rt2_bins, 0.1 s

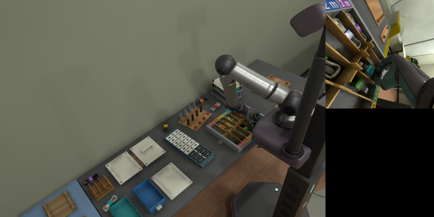R 296 -108 60, -44 -2 -90, -4 -100 4, 22, tips 15 29 124, 24 66 125, 6 66 125, -10 42 56, -22 42 51. Base. Camera -336 962 1298, 63 -41 -66, -63 -77 -12

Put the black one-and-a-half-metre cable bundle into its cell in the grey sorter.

0 128 128 128 128 128 128 235 127 118 132 129 133 130 128 133 130 128 128 128 128 128 128 128 128 128
